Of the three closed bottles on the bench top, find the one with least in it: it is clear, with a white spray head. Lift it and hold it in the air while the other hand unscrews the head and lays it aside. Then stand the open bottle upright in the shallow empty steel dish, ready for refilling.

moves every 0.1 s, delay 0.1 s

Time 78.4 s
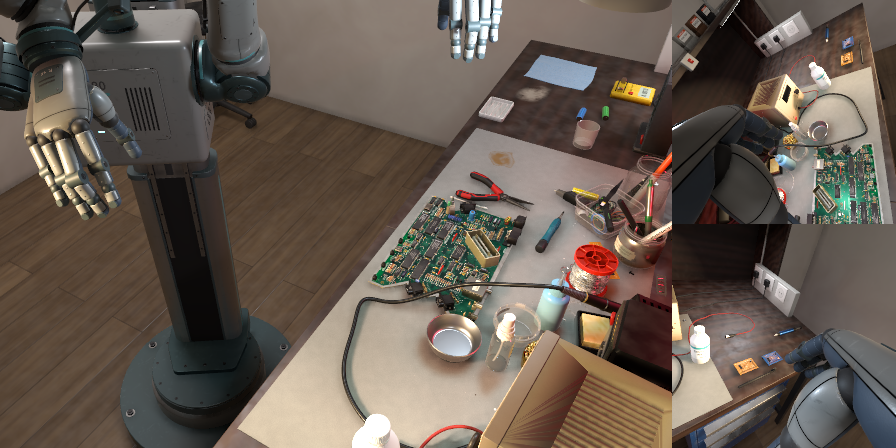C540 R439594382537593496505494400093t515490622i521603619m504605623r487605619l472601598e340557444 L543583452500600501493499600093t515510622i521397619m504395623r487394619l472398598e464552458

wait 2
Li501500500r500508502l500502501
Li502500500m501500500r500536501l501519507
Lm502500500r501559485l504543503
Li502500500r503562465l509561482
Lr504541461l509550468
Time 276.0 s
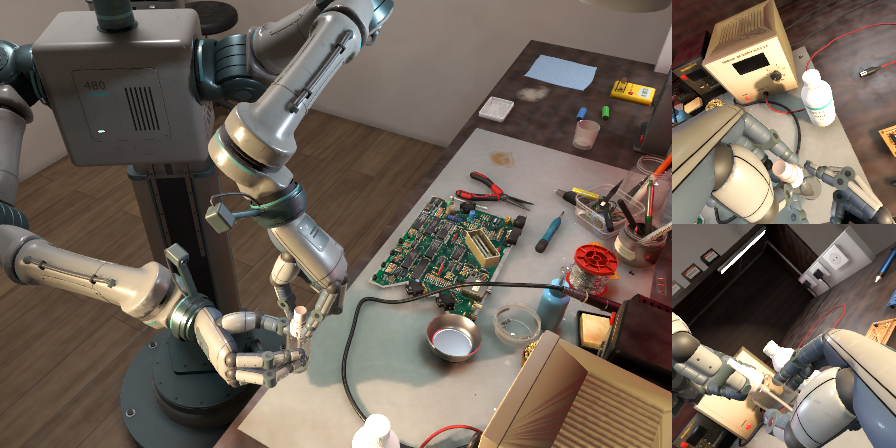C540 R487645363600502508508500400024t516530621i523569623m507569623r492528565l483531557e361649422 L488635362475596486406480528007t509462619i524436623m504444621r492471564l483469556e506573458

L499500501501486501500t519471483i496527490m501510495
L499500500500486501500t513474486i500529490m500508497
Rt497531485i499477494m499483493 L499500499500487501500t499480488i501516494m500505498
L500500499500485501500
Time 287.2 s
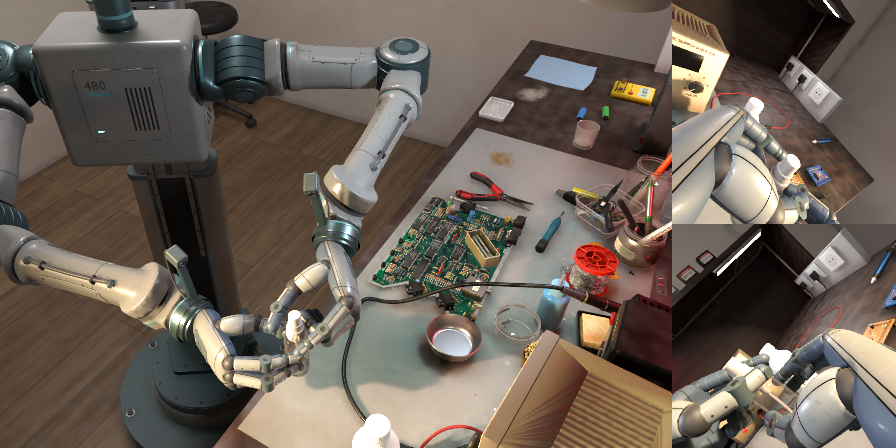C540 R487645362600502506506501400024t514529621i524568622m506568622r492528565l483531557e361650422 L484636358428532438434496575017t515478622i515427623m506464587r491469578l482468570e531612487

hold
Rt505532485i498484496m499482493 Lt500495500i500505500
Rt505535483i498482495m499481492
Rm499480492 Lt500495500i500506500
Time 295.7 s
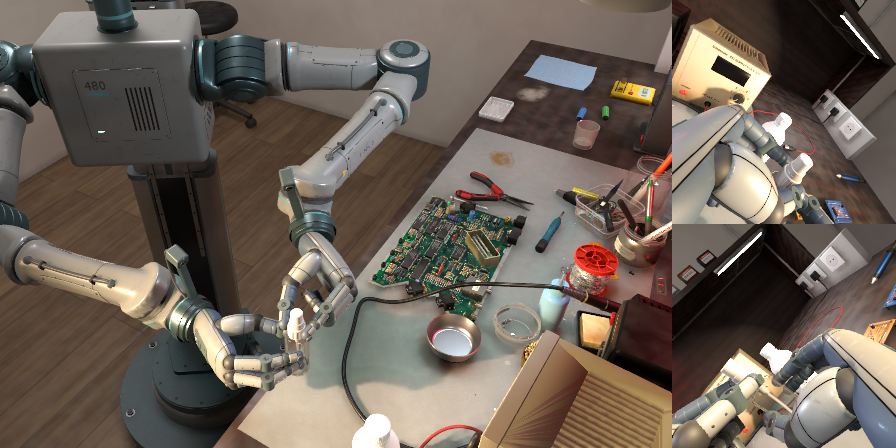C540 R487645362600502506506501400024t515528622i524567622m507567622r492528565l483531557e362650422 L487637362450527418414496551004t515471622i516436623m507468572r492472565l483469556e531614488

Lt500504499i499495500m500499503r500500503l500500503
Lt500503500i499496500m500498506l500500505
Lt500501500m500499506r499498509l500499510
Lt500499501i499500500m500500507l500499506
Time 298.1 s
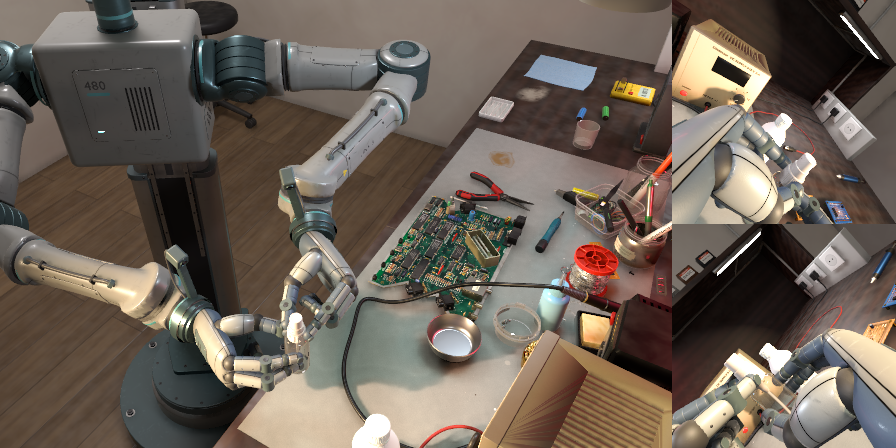C540 R487645362600502506506501400024t517529622i524568622m507567622r492528565l483531557e361649422 L487636362450527418414496551000t515467622i516437622m506467580r492471572l484469563e531614488

Lm501501496r500501496l500501496
Rt502536482 Lm500501496r500501496
Lm500501496r500501496
Lm500501496r500500496l500499498
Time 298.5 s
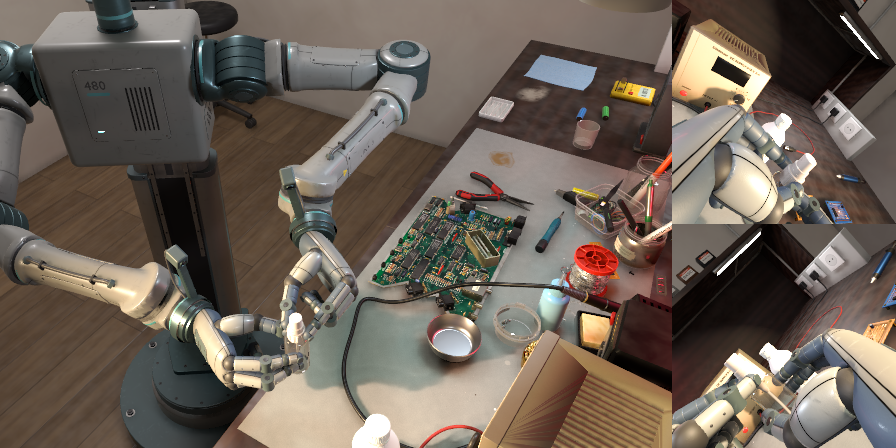C540 R487645362600502506506501400024t517529622i524568622m507567622r492528565l483531557e361649422 L487636362450527418414496551000t515467622i516437622m507468575r492472568l484470559e531614488

hold
Lm500500497r500500497
hold
Rt501535482 Lt504472487i505529489r500500498
Lt501490497i501510498m500500501r500500499
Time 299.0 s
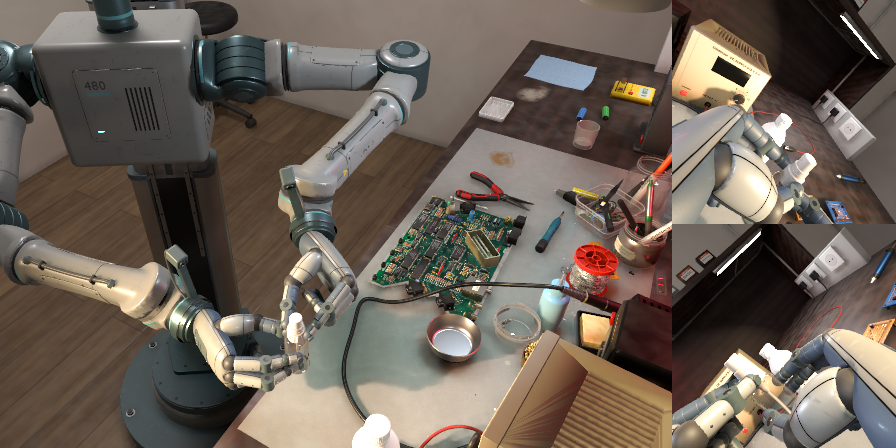C540 R487645362600502506506501400024t517529622i524568622m507567622r492528565l483531557e361649422 L487636362450527418414496551000t515468622i516437622m507468571r492472566l483469557e531614488

Lt500501500i500499500r500500501
Lt500503500i500497501
Lt501504499i500495500
Lt501503499
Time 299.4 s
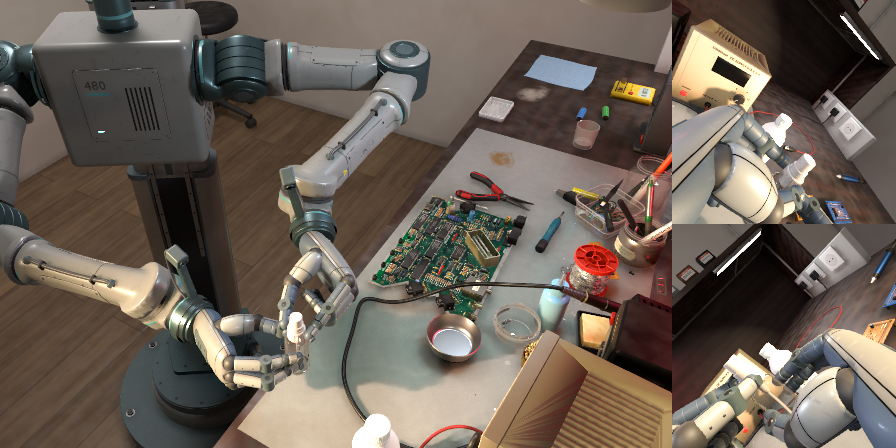C540 R487645362600502506506501400024t515529621i524568622m507567622r492528565l483531557e361649422 L487636362450527418414496551004t515471622i516435623m507468572r492472566l483469557e531614488

hold
Lt500501500i500501500
Li500501500
hold
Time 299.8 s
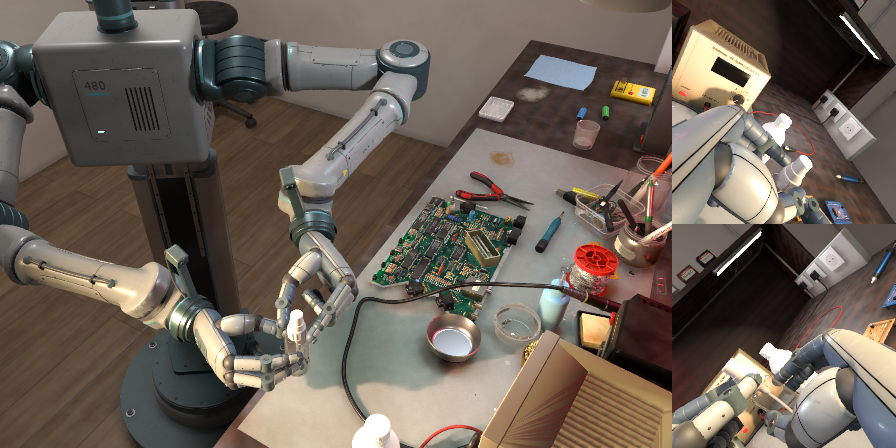C540 R487645362600502506506501400024t513529621i524568622m507568622r492528565l483531557e361650422 L487636362450527418414496551008t515474621i516433623m507468573r492472567l483469557e531614488

Lt500501500m500499503r500499502l500500502
L499500499t500500501m500500506r500500504l500501506
L499499499i500499500m499498509r499498506l499499507
Rt506535483 Lr499498506l500500507
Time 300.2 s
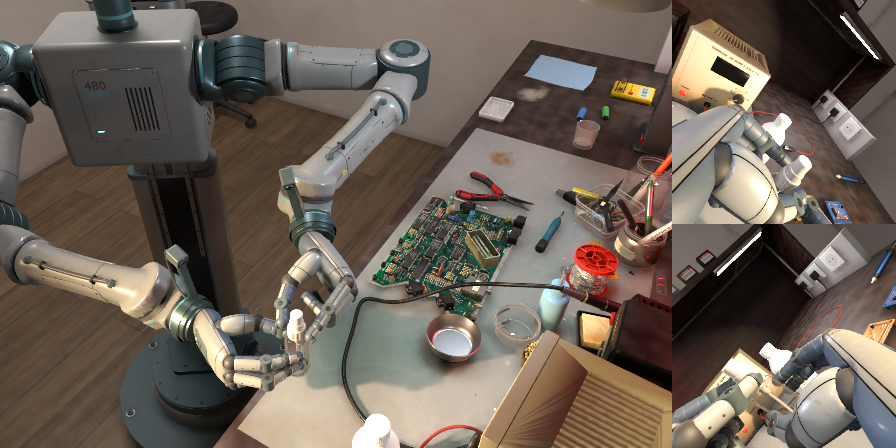C540 R487645362600502506506501400024t513529621i524568622m507568622r492528565l483531557e361650422 L487636362450527418414496551008t515474622i516433623m507468576r492471570l483470560e531614488

Lt500499500r499498505l499498508
L500500500m500499503r500499503
Lm500499503r500499503l500499505
Lm500499503
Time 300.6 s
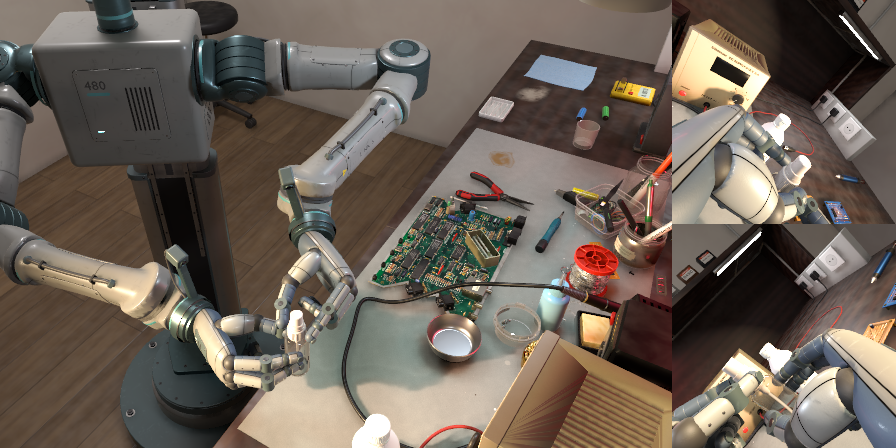C540 R487645362600502506506501400024t514529621i524568622m507568622r492528565l483531557e361650422 L487636361450527418414496551009t515473622i516432623m506466583r491469576l482468568e531613488

Lm500498504r500500501
hold
L500501501i499500500
L499501502
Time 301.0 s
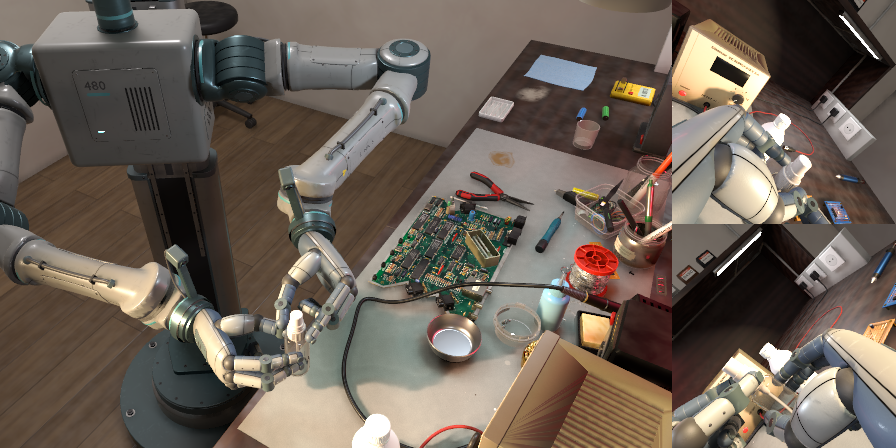C540 R487645362600502506506501400024t514529621i524568622m507568622r492528565l483531557e361650422 L487636362450527418414496551010t515473622i515432623m506464587r491469578l482468570e531613488

L499501502
L500500501
hold
hold
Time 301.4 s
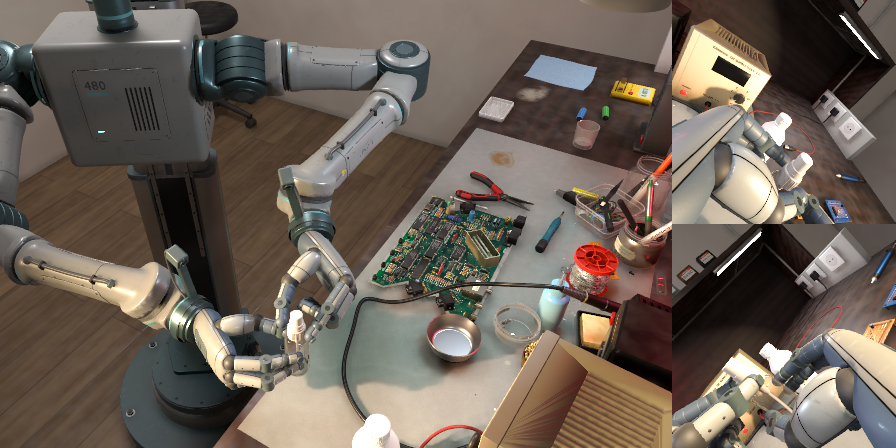C540 R487645362600502506506501400024t514529621i524568622m507568622r492528565l483531557e361650422 L487637362450527418414496551010t515473622i515432623m506464587r491469578l482468570e531614488

Lt500495500i501506499
hold
Lt500495500
Lt500493498
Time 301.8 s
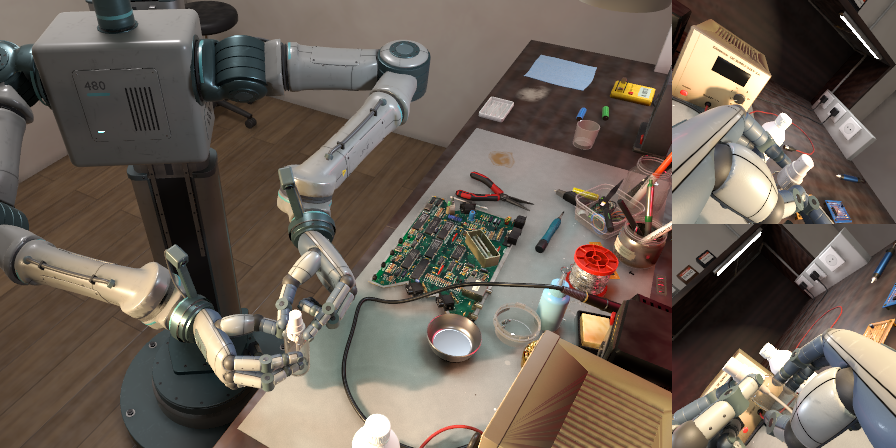C540 R487645362600502506506501400024t514529621i524568622m507568622r492528565l483531557e361650422 L487637362450527418414496551006t515471623i515435622m506464587r491469578l482468570e531614488

Lt502479491i503519495m500501497r500501496l500500498
Lt504466483i506533487m500502496l501501496
Lt505464480i507538483m500502496r500501496
Lt504466481i507538483m500502496r500501496l502500496
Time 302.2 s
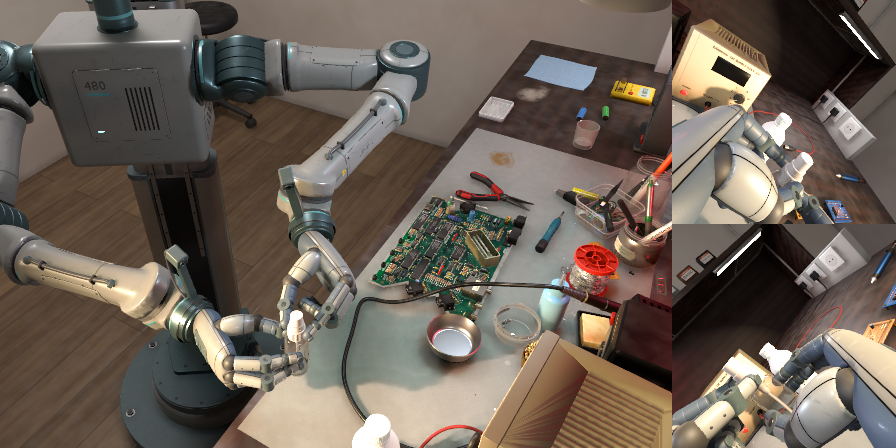C540 R487645362600502506506501400024t515529621i524568622m507568622r492528565l483531557e361650422 L487637362450527418414496551002t516467621i515436622m506465584r491469576l482469567e531614488

Lm500502496r500501496l502500496
Li507538483m500502496r500501496
Lm500501496r500501496l501501496
Lm501501496r500501496l500501496
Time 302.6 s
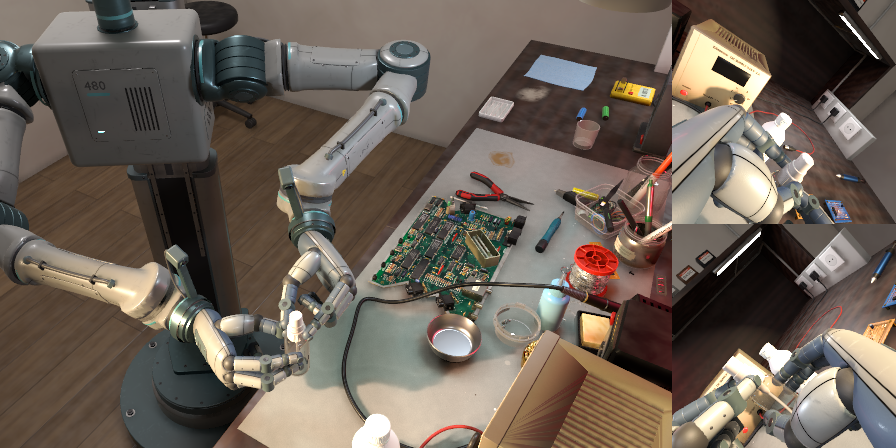C540 R487645362600502506506501400024t515529621i524568622m507568622r492528565l483531557e361649422 L487637362450527418414496551000t515467621i516436622m506467580r492471572l484469562e531614488

Lm501501496r500501496
Rt506535482i499483495m498479490 Lt505466482m500501496r500501496l500500498
Lm500501496r500500496l500499498
hold
Ri497484496m499480491 Lt505466481m500500497r500500496
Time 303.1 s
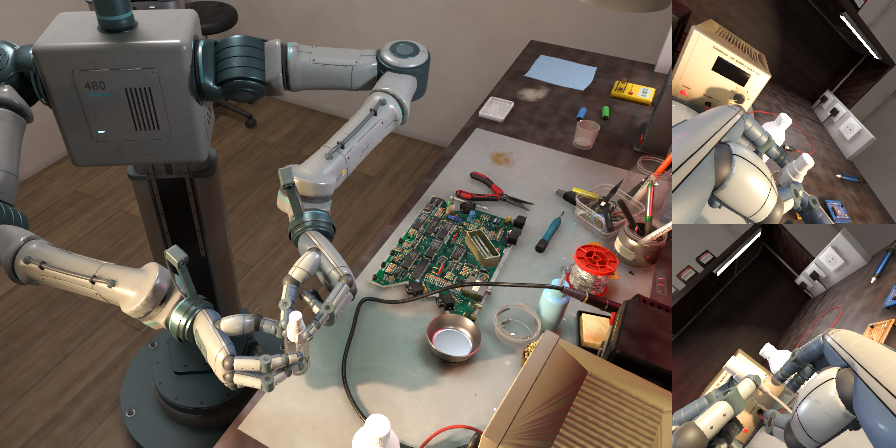C540 R487645362600502506506501400024t516529622i525568622m505568622r492528565l483531557e361650422 L487636362450527418414496551000t515467621i516436622m507469574r492472567l483469557e531614488

hold
hold
Rt502519493i500491498m501490496r500500499 Lt504470485i506533487m500499498r500499497
Rt500499500i501500500m501500500r500500501l499500500 Lt503474488i505529490
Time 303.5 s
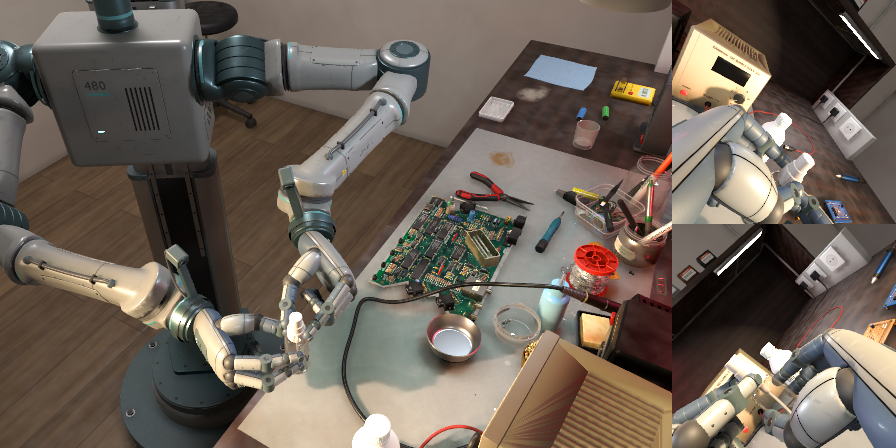C540 R487645362600502506506501400024t516529622i524568623m503567622r492528565l483531557e361650422 L487637362450527418414496551000t516467621i516436622m507468572r492472565l483469556e531614488

Rt500498500i501502500m501503500r499500500l500500499 Lt503477490i505527491m500499498
Rt500496500i501504500m500504500r500500499l501500500 Lt502478491i504525492
Rt500493500i500506500m501506500r500500503l501500504 Lt503480492i504524493
Ri499506500m501505500r500500505l500500505 Li504522493
